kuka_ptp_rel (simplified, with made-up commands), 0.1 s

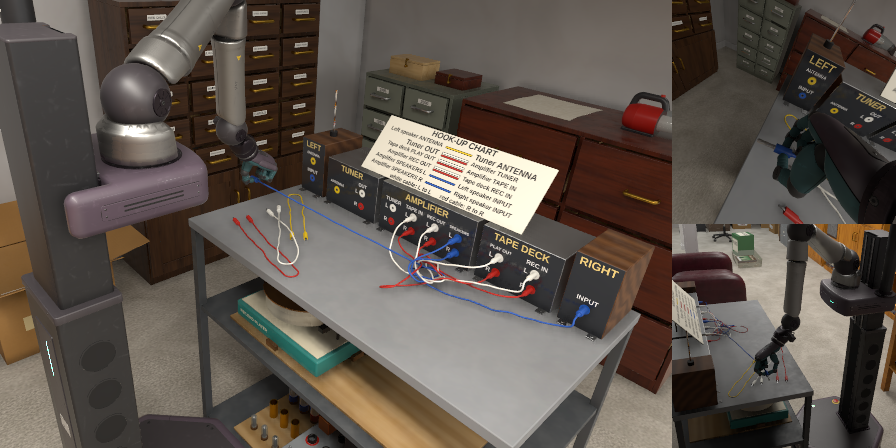R joints -25 60 6 109 24 -30 9, 499 253 75, 1 26 -97, 100 -5 0, 1, tips 19 35 105, 19 57 107, 7 45 62, -10 43 56, -22 42 51. Torso joints 820. Base. Camera -348 -902 697, 64 62 -46, 72 -69 6

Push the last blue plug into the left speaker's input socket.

PTP_REL {A1 -2.69, A2 0.12, A3 -1.39, A4 -1.23, A5 4.96, A6 0.81, A7 -1.21}
GRIP(0.0)
